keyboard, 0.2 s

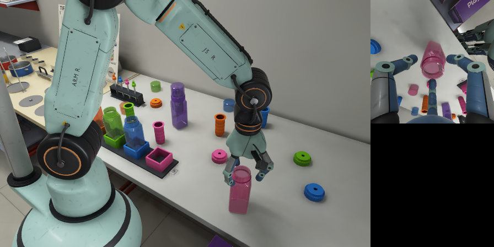R 128 526 488, 0 100 0, -94 0 33, 67, tips 0 -42 146, 36 21 147, -36 21 146. Base. Camera 671, -3 59 81, 100 5 0

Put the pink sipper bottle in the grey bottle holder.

> x4 thumb 0 5 0 index -4 -2 0 middle 4 -3 0
